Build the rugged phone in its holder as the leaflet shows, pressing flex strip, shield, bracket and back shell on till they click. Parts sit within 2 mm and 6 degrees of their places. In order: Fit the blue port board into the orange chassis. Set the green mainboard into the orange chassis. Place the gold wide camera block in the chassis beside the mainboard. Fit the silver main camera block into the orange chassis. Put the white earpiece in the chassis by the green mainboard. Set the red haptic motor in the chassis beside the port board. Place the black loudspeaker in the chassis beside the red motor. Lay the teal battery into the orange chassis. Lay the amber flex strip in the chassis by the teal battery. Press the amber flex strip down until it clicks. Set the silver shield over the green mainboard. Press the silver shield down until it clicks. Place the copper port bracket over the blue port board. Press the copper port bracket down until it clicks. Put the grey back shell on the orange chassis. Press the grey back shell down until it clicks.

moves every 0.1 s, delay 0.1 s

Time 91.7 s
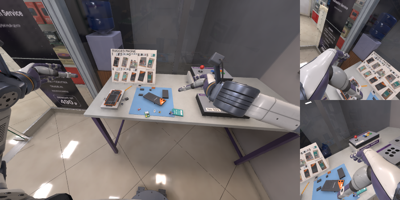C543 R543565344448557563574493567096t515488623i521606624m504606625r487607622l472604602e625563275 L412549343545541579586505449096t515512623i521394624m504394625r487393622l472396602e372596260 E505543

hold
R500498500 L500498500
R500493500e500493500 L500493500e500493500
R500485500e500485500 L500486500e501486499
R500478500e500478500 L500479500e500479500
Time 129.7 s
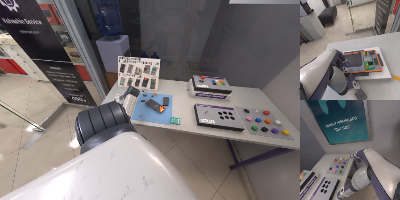C546 R617564265518557580598493482096t515488623i521606624m504606625r487607622l472604602e613562158 L442657392488592536594500533010t518471606i518435608m506457574r490460566l479461560e466634306 E557546

L519504486498447498500e593476543
L518508486498449498500e579464545
L515515489497460499500e554464538
L511519493498472499500e531471528
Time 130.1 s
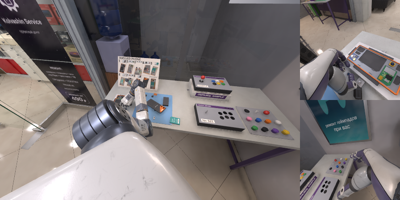C546 R617564265518557580598493482096t515488623i521606624m504606625r487607622l472604602e613562158 L447658386470594518548499588010t518471606i518435608m506457574r490460566l479461560e497622322 E557546

L505515496499485499500e516482517
L502507499e508490508
hold
L501500500
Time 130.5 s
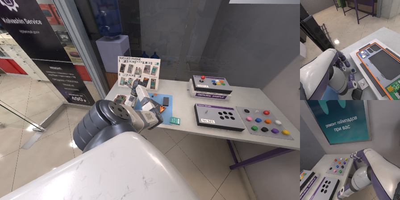C546 R617564265518557580598493482096t515488623i521606624m504606625r487607622l472604602e613562157 L450664384468594511531500595010t518471606i518435608m506457574r490460566l479461560e502618327 E557546

hold
hold
L496506498500499500500e502499501
L492512495e504497502
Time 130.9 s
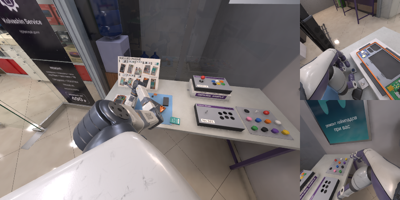C546 R617564265518557580598493482096t515488623i521606624m504606625r487607622l472604602e613562157 L449664384468594511531500595010t518471606i518435608m506457574r490460566l479461560e502617327 E557546

L493515496e504497502
L496513498e502498502
L499508499e501499502
hold
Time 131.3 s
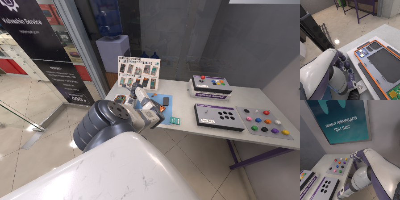C546 R617564265518557580598493482096t515488623i521606624m504606625r487607622l472604602e613562158 L447669383468594511530500595010t518471606i518435608m506457574r490460566l479461560e503616327 E557546

hold
Lt500495500i501506500
hold
hold
Lt500499500i500503500
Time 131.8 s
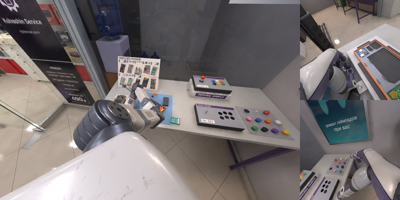C546 R617564265518557580598493482096t515488623i521606624m504606625r487607622l472604602e613562158 L447669383468594511530500595005t518468607i518440609m506457574r490460566l479461560e503616327 E557546

Lt500500499i500503498m500500499l500500499
Lt500499498i500504497m500500497r500500497l500500498
Lt500498498l501500497
Lt500496498i501505498m500500497r500500497
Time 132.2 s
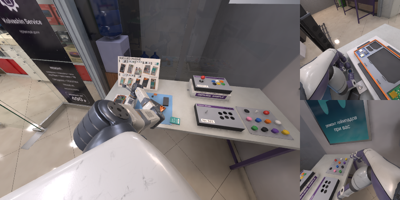C546 R617564265518557580598493482096t515488623i521606624m504606625r487607622l472604602e613562158 L447669383468594511530500595005t518468606i518440608m507457572r490460564l479461558e503616327 E557546

Lm500500497r500500497l501500497
Lm500500497r500500497
Lm500500497r500500497l500500498
L500500500
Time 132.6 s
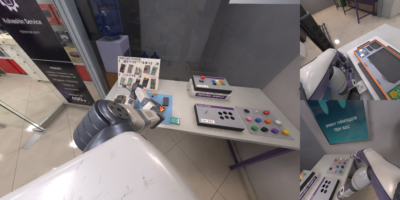C546 R617564265518557580598493482096t515488623i521606624m504606625r487607622l472604602e613562158 L447669383468594511530500595004t518468607i518440608m507457569r491460561l480461555e503616327 E557546

L500498500m500500497r499499498l500499498
L500493500e506495503
L500482501e512490505
L500473502500504500500m500499498r500499499l500499499e510495500
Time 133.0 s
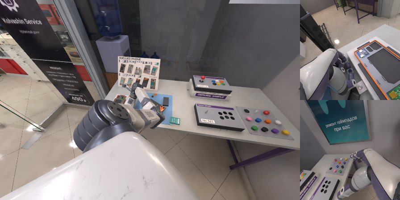C546 R617564265518557580598493482096t515488623i521606624m504606625r487607622l472604602e613562158 L447667383468594511530500595004t518468607i518440608m507457566r490460559l479460553e506614328 E557546

L496473506501518501500
L491480510502534502500
L489488513503542503500r500498499
L489494513504543502500
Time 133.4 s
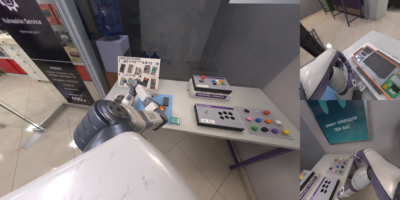C546 R617564265518557580598493482096t515488623i521606624m504606625r487607622l472604602e613562158 L445658386472593523559498580005t518468607i518440608m507456564r490459558l479459552e508620319 E557546

L488498514504543501500
L487500515504544501500
L487500515504544501500e473524467
L487500515505544500500e464523471
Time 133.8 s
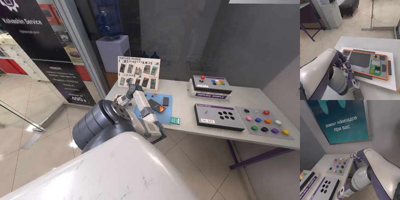C546 R617564265518557580598493482096t515488623i521606624m504606625r487607622l472604602e613562158 L440657393491591540595497530005t518468607i518440608m507456564r490458557l479459552e501629305 E557546

L486500516505544498500e454520477
L486500517504544498500e444517483
L486499518504543497500e433512488
L486500518503544496500e426506494
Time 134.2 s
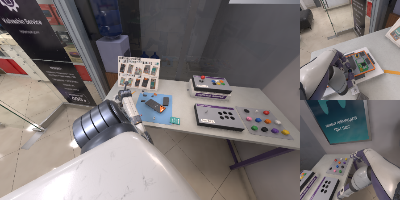C546 R617564265518557580598493483096t515488623i521606624m504606625r487607622l472604602e613562158 L436657400518589542595495469005t518468607i518440608m507456564r490457557l479459552e479636298 E557546

L485500518503544496500
L486500519502544495500
L486500519501544495500
L487499519501543495500
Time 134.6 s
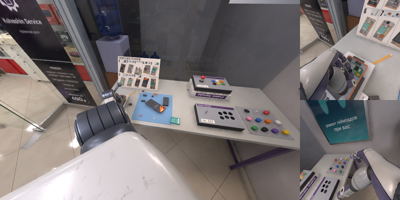C546 R617564265518557580598493483096t515488623i521606624m504606625r487607622l472604602e613562158 L432657407544586523557493418005t518468607i518440608m507456564r490457557l479459552e448632301 E557546

L488500519500540495500e452465540
L489500519500538495500e464459550
L492503516500533496500
L493507513500527497500
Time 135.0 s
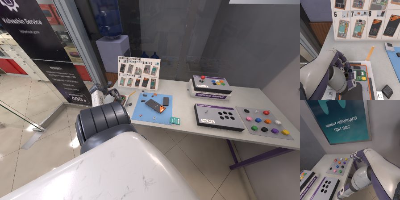C546 R617564265518557580598493482096t515488623i521606624m504606625r487607622l472604602e613562157 L428657413555583494504491401005t518468607i518440608m507456564r490457557l479459552e432616320 E557546

L496508508499519498500
L498504504
hold
hold
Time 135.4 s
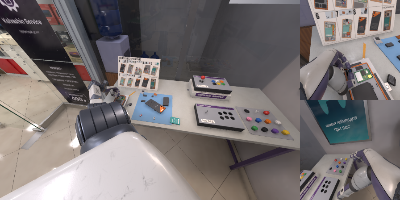C546 R617564265518557580598493482096t515488623i521606624m504606625r487607622l472604602e613562157 L427660416555582481481490402005t518468607i518440608m507456564r490457557l479459552e430607330 E557546

hold
hold
hold
hold
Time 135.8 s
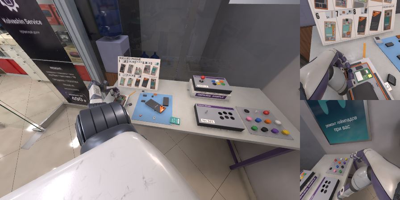C546 R617564265518557580598493482096t515488623i521606624m504606625r487607622l472604602e613562157 L427660416554582481482490402005t518468607i518440608m507456564r490457557l479459552e430607330 E557546

L499504501501500499500
L499507501502500498500
L500507501
L500505501
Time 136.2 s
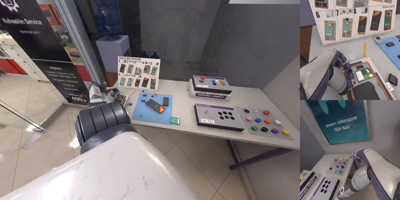C546 R617564265518557580598493482096t515488623i521606624m504606625r487607622l472604602e613562158 L426662416556581483481492402005t518468607i518440608m507456564r490457557l479459552e430606331 E557546

hold
hold
L499501501
L498501502
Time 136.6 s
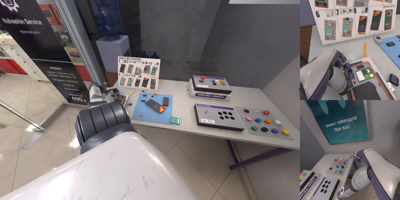C546 R617564265518557580598493482096t515488623i521606624m504606625r487607622l472604602e613562158 L426662416556581483481492402005t518468607i518440608m507456564r490457557l479459552e430605332 E557546

hold
Lt499497498i500504498
L500501500t500499499i500501499
Lt500501500i500499500
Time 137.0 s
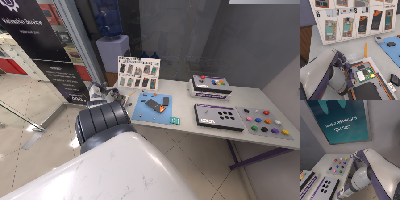C546 R617564265518557580598493482096t515488623i521606624m504606625r487607622l472604602e613562158 L426662417556581483481492402005t518468607i518440608m507456564r490457557l479459552e430605332 E557546

Lt500504501i500497500
hold
Lt500501500
hold
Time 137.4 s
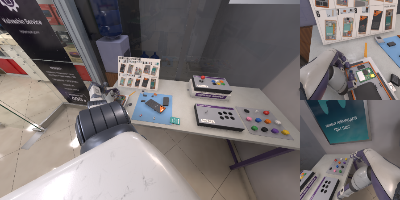C546 R617564265518557580598493482096t515488623i521606624m504606625r487607622l472604602e613562158 L426662417556581483481492402008t518470607i518438608m507456564r490457557l479459552e430605332 E557546

Li500498501
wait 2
L500498500
L502494500
L507484496500503500500i499498500m500500502r500501501l500500501
L516476490501509501500t499498499i499501499m500501510r500502509l500502507
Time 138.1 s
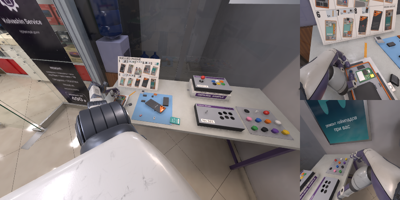C546 R617564265518557580598493482096t515488623i521606624m504606625r487607622l472604602e613562157 L426660416556581483481492402009t518470607i518436609m507456564r490458557l479459552e430607330 E557546

L531481480502517502500t499497498i500504498m500501509r500502508
L545492471503524503500t499497500i500503500m500500507r500501507
L552500466503528503500t500498499i500502499r500500501
L553501466503529503500t500499501i500500501r500500501
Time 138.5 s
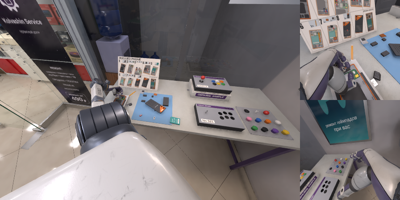C546 R617564265518557580598493482096t515488623i521606624m504606625r487607622l472604602e613562158 L440654407546584472457494410005t517467606i518439608m507457573r490460566l478461559e433615323 E557546

L552501466503529503500t500500499i500502499r500500499
L553501466504529502500t500500501i500500501r500500501
L553500465504529501500
L553500465504529501500
